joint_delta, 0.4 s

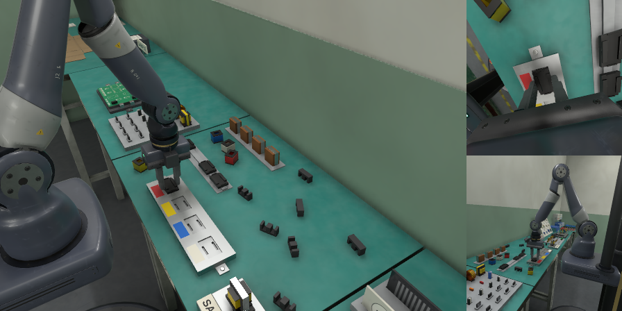R joints -16 38 116 6 29 -79, 355 94 32, -6 3 -100, 100 0 -6, 31. Torso joints 508. Base. Camera 170 -627 618, 38 72 -58, 87 -49 -5

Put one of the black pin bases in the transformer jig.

R479498523445448569469 B500500500
